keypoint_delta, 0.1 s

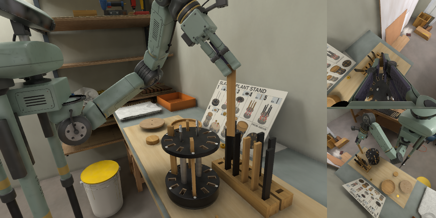R 159 53 465, 54 80 -27, -45 0 -89, 8. Base. Camera 1272, -3 31 95, 100 9 0

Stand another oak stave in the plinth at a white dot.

R467501513491502484495502499
